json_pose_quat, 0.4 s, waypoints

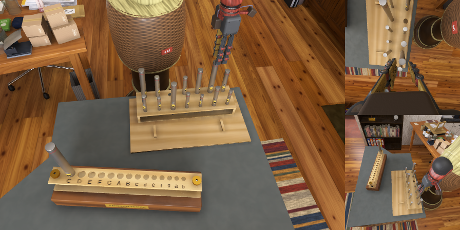R 498 50 254, 0 0 -100, -96 27 0, 36. Camera 1012 -478 860, -49 32 -81, 52 85 2
{"arm": {"position": [0.498, 0.050, 0.254], "rotation": [0.001, -0.604, 0.797, 0.000], "gripper": 0.036}}

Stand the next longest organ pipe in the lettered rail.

{"arm": {"position": [0.499, 0.050, 0.225]}}
